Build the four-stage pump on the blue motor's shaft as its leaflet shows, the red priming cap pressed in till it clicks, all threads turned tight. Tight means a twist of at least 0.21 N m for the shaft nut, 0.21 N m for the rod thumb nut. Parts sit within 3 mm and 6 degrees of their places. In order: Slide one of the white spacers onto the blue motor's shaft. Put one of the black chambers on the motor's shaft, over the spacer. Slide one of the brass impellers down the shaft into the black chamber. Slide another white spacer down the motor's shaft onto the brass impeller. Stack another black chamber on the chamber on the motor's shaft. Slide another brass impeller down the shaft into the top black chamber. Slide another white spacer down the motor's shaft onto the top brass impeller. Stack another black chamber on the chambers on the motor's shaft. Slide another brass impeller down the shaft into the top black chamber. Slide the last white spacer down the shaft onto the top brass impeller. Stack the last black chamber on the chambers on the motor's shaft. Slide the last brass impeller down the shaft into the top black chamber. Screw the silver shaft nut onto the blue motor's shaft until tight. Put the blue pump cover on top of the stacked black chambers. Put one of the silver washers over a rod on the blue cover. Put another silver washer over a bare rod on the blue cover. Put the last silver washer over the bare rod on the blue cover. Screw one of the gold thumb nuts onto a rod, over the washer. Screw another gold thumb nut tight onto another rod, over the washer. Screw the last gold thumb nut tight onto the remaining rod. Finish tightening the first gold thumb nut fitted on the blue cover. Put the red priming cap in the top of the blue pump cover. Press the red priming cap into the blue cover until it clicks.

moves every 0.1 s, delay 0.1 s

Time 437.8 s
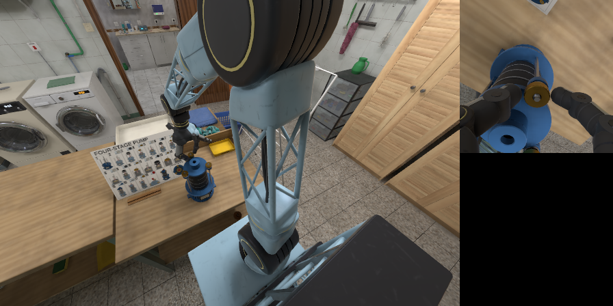C547 R451641380500600500547500589033t500471676i530624658m500527678r470621660e511506306

R500500500500466500500t500510500m500489500
R500500500500485500500t500506498i500498501m500490497r500504496
R501500500500502500500t500515493i500495504m500474488r500501499
R501500500500511500500t500525488i500492506m500460478r500497502
R500500500500518500500t500526488i500492506m500460478r500495504
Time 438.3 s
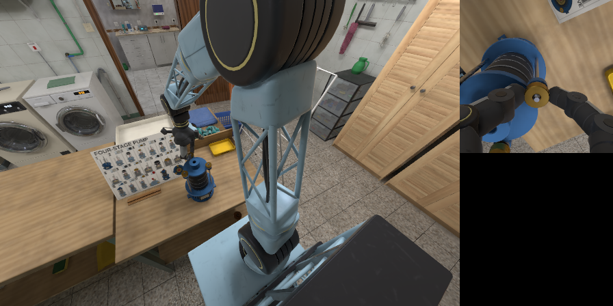C547 R451641381500600500515500599024t500476675i530622659m500522678r470618663e512506306

R501499500500524500500t500528488i500492506m500458478r500495504
R501499499500531500500i500492506r500497502
R501499499500537500500i500492505r500498502
R501499499500540500500i500492505r500498501
R500499499500537500500i500492505r500498501
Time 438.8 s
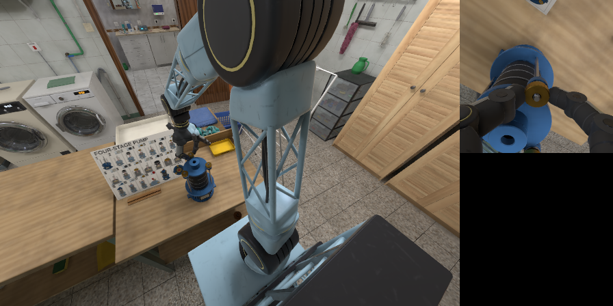C547 R451641380500600500560500580022t500477675i530609668m500522677r470610669e511506306

R499500500500533500500i500492505
R500500499500532500500i500492505
R498500502500532500500i500491504
R498499503500532500500
R498499504501532500500
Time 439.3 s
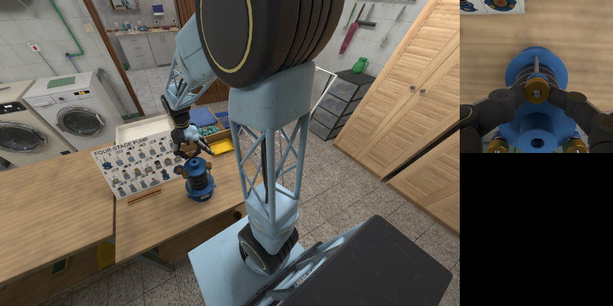C547 R451641379500600499594500535021t500477675i530597675m500521677r470603674e510506305

R498499506501532500500
R498499506501525500500t500514495m500479491r500503498
R499500506501515500500t500499500i500501500m500499500r500501500
Rm500501500
R500500505
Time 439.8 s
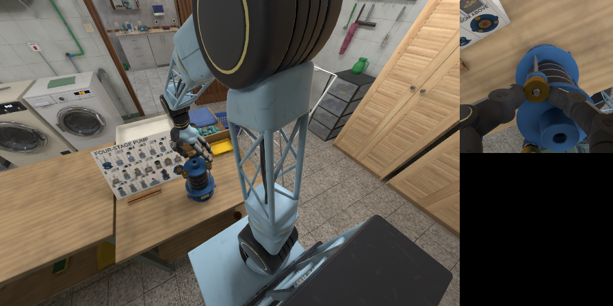C547 R451641380500600500600500495025t500475676i530596676m500523678r470603673e510506305

R500500502500501500500t500501499m500499499
Rt500500499i500502499m500499499
Rt500497499i500503498m500503499r500501499
Rt500496500
R500498500t500497500i500502499r500501500
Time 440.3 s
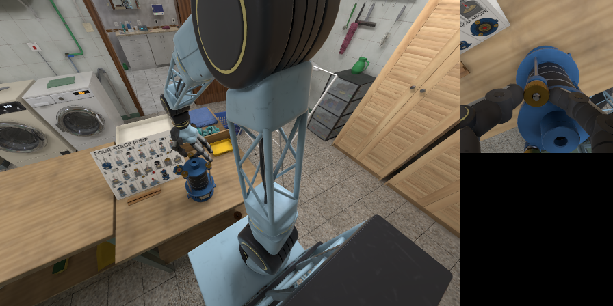C547 R451641380500600500600500494029t500473675i530598675m500525677r470603673e509506305

R500489500t500497500i500511494m500503500r500508495
R500480500t500497501i500515492m500503501r500515490
R501474502500499501500i500516490r500516488
R503476508499497501500i500514490r500513490
R508484524498494500500i500512491r500508493
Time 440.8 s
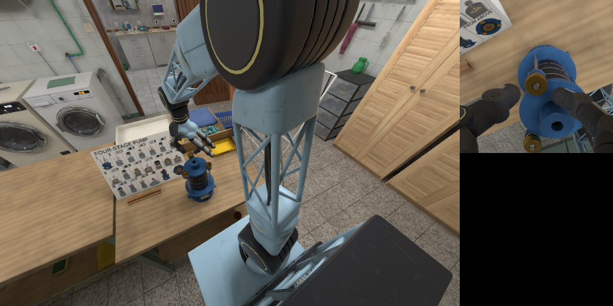C547 R451633381500600500600500495037t500469676i530614666m500529678r470618663e512505302

R513494540498491500500i500509493
R516503552497489500500
R518508556497488500500r500502498e486512541
R518512557498487499500i500502498
R519514557498487499500
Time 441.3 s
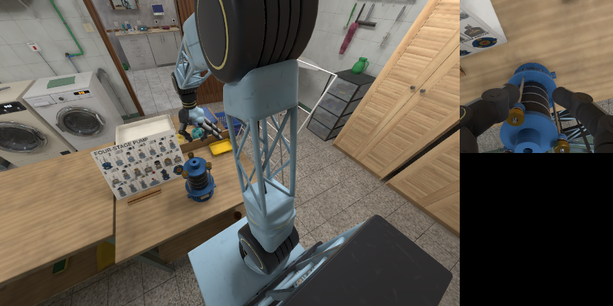C547 R458632403500600496599500513037t500468676i530622659m500529678r470624657e508508313

R518515555498487500500
R518517555498488500500
R518518555498488500500
R517519555498487499500
R517520554499487499500
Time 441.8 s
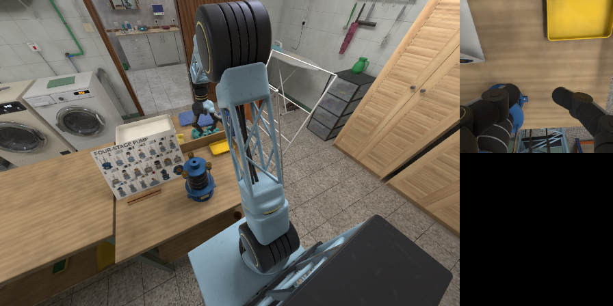C547 R467640430503600491594501535037t500468676i530622659m500529678r470625657e502518337

R517522554499487499500
R517523554499488499500
R517524553498488499500
R517525552499490499500
R517526551500493499500
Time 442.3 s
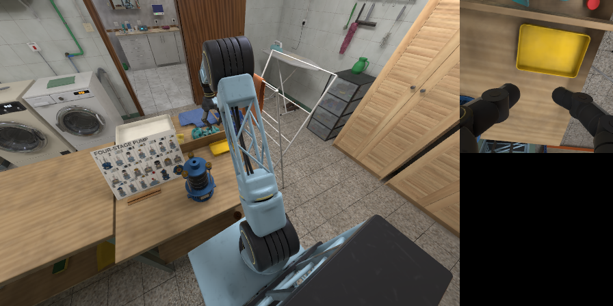C547 R476651457507599488584501554037t500468676i530622659m500529678r470625657e500534361

R517528551501496499500
R516531550
R515535548501500500500
R514538543
R511543533
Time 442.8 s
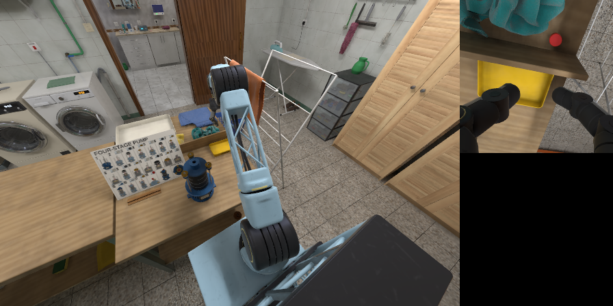C547 R484666482508599488581501559037t500468676i530622659m500529678r470625657e500557382

R507548522
R503549511
R500546504
R499535500
R499524499
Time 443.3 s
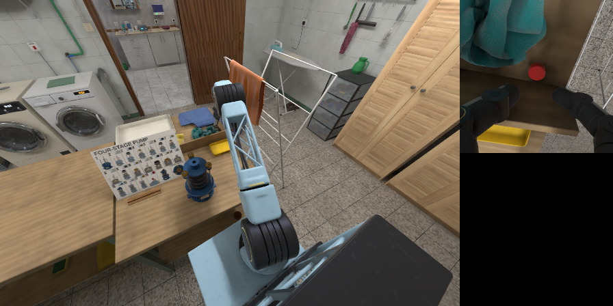C547 R487689490508599488581501559037t500468676i530622659m500529678r470625657e501576393

R500511500
hold
hold
hold
hold
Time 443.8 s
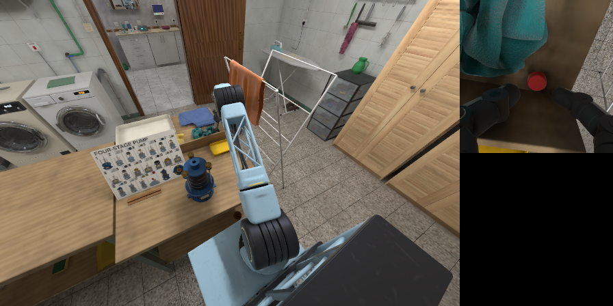C547 R487694490508599489581500558037t500468676i530622659m500529678r470625657e500578394

R500507499e504502502
R501514499t500502500i500502498m500499500
R502519499t500505500m500495500
R500516500t500505500
R499509500t500505500m500495500
Rt500505500m500495500
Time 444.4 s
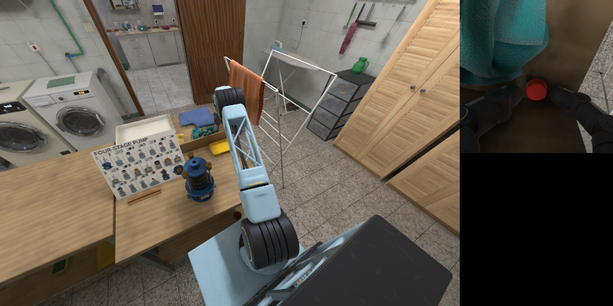C547 R487700490508599488581500558029t500472676i530622660m500525678r470625657e501582396

Rt500505500m500495500
R500500499t500505500m500495500
Rt500502499m500498499
R500496500t500505498i500501499m500491497r500496504
R500489500t500509496i500497503m500485494r500493506
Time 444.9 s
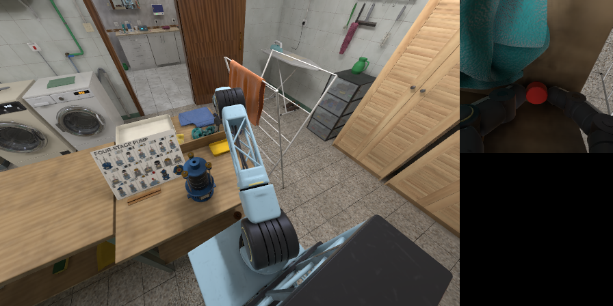C547 R487701490508599489581500558022t500476676i530622660m500522678r470625657e501581396

R500476500t500511496i500493506m500483493r500493506
R500463500t500511496i500491507m500483494r500492506
R500451500i500492506r500492506
R500444500i500494505r500492506
R500443500i500496503r500492505
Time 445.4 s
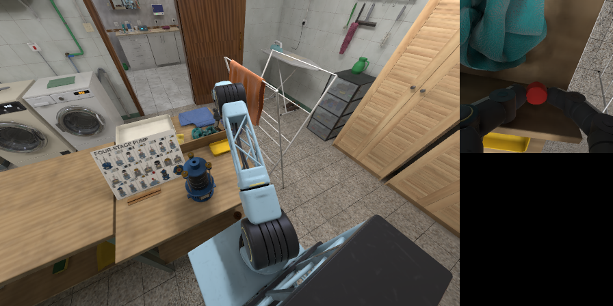C547 R487687490508599489581500558020t500477675i530613667m500521678r470615665e501574393

R500448500i500497502r500492505
R499458498r500492505
R499469495r500492505
R497476485
R494480472i500498501r500496502
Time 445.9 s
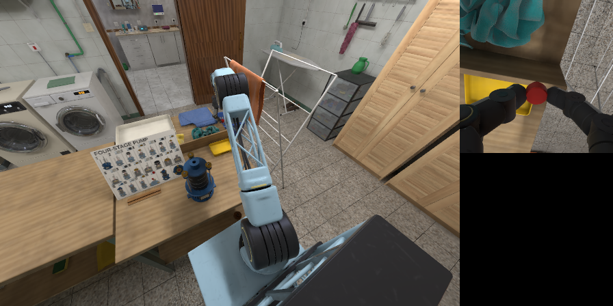C547 R487663489508599489581500558020t500477675i530608670m500521678r470603673e502564387

R490478459
R488477450
R488477446i500497502r500498501
R488478445
R487479444
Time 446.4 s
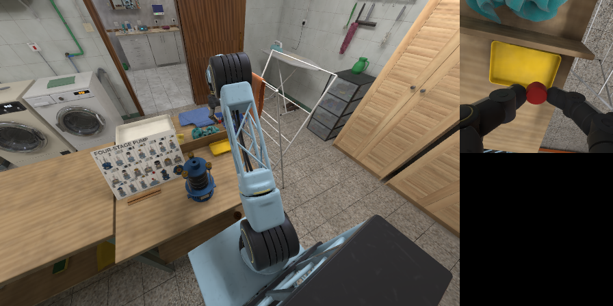C547 R482653469508599489581500559020t500477675i530606671m500521678r470599675e501543371

R487480444
R487480444i500500499r500499500
R488480444e507469458
R487482444i500499500r500499500
R487482443i500495502r500498501
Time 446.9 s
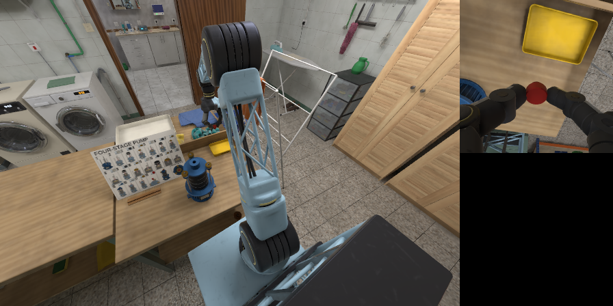C547 R476643441508599490581499559020t500477675i530603673m500521678r470597676e502525349

R486482443
R486483444i500494503
R487484444i500495502
R486484443
R486484443
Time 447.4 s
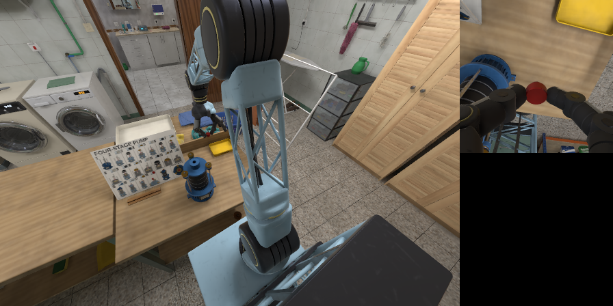C547 R469635413508599490581500558020t500477675i530597675m500521678r470595677e506513327

R486485443
R487487443
R487487442
R487489445
R487493450
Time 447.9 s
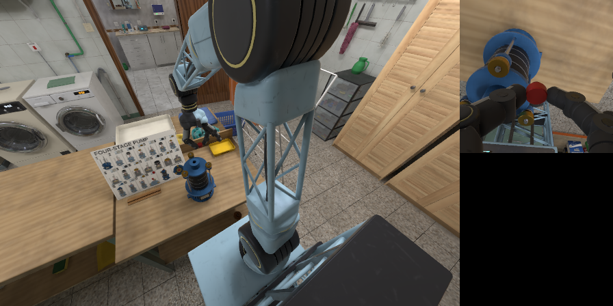C547 R462627381508599490581499558020t500477675i530594676m500521678r470595677e516505302

R490498460
R493503473
R496505485
hold
hold
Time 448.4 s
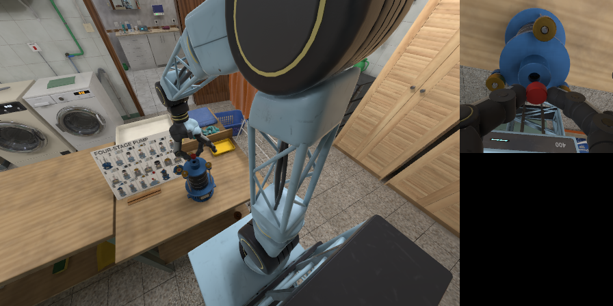C547 R459627366508599489581500558020t500477675i530594676m500521678r470595677e519504296

hold
hold
R500505501500500499500
R500510501500500498500
R499512501500500498500
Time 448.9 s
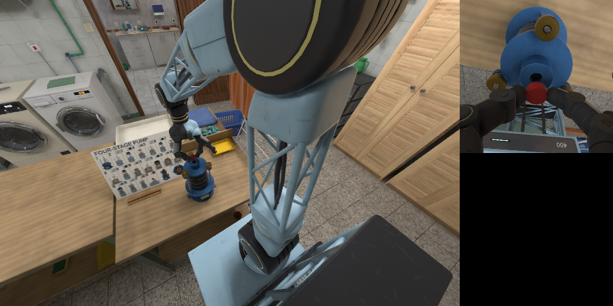C547 R459629366509599489581499559020t500477675i530594676m500521678r470595677e518504297

R499510500500500498500t500508498m500487496
R500508500t500503499m500496499
R500507500t500499500m500501500
R500504501
Rt500499500
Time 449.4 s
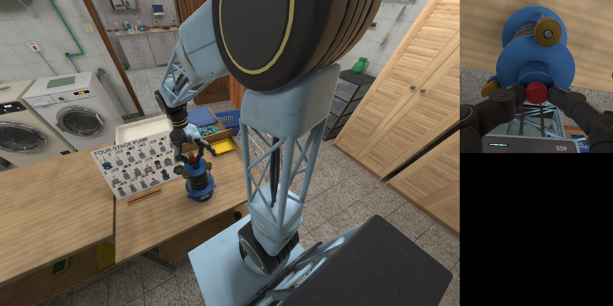C547 R458633366511599488581498558022t500476676i530594676m500522678r470595677e516504300

R500501500t500499500m500501500
Rt500497500m500503500
Rt500497499m500504500
Rt500497499m500505500
Rt500499500m500505501
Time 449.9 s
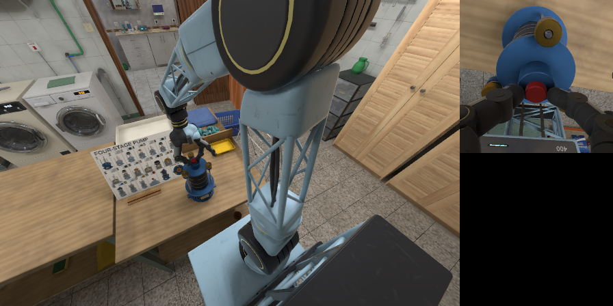C547 R458633366511599489581497558027t500473675i530594676m500523677r470595677e515504300

hold
Ri500513494m500501501r500512493
Ri500517491r500517491
Rt500499500i500520488r500523486
Ri500516489r500517488
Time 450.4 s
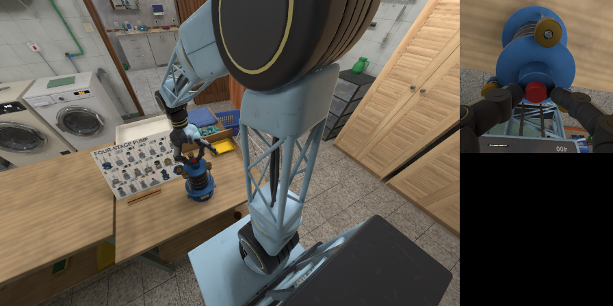C547 R458633366511599489581498558031t500472675i530607670m500527678r470608670e515504300

Ri500514490r500511491
R500499500501500500500i500509493r500507494
R501497500503500502500i500505495r500505496
R501494499504500505500r500503497
R502492498506500507500i500502498
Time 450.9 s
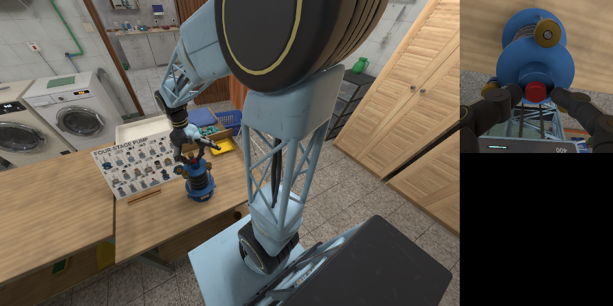C547 R459633366510599491581497558032t500471675i530623658m500527678r470624658e516504299

R502492498506500507500t500501500m500498500r500501499
R501493498506500505500t500504500m500495500
R500495499504500504500m500495500
R500496500t500504500m500495500
Rt500504500m500495500
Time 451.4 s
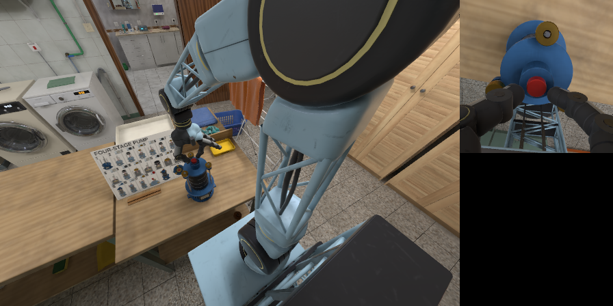C547 R459629366500600500581500559025t500474675i530625656m500523678r470625657e523503290

Rt500504500m500495500
R500502500t500504501m500495500
R500503500t500504501m500495500
R500504500t500504500m500495500
R500505500t500505500
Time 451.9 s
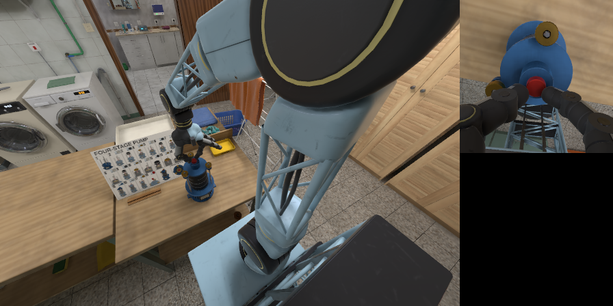C547 R459630366500600500581500559013t500479676i530625657m500516678r470625657e524503290

R500505500t500503499m500497499
R500505499t500508497i500496504m500488495r500496504
R499507499t500513494i500493506m500479490r500493506
R499508499t500516493i500493506m500473487r500493506
R498509499t500514494i500492506m500473487r500492506
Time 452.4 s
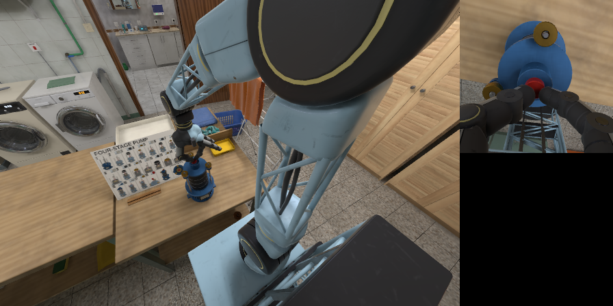C547 R459631366500600500581500558004t500486674i530620661m500513677r470620661e523503290

R498509499500500500500i500492506r500492506
R498508499i500492506r500492506
R498505499i500492505r500492505
R498501499i500492505r500492505
R498494499i500492505r500492505
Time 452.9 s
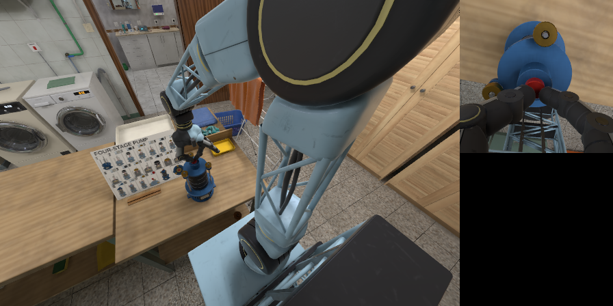C547 R459631366500600500581500558003t500487674i530609669m500513677r470609669e523503290

R498487499t500513494i500493504r500493504
R499481499t500506496i500501499m500482491r500501499
R500482499t500489502i500514491m500506500r500514491
R500487500t500480503i500516489m500519502r500516489
R500492500t500481503i500516489m500521503r500515489
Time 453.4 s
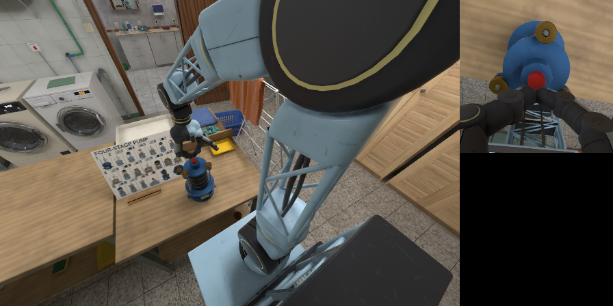C547 R459624366500600500581500559000t500486673i530611668m500509675r470611668e525503288

R500496500i500511491
Rr500505496
hold
Rr500505496
Rr500505496
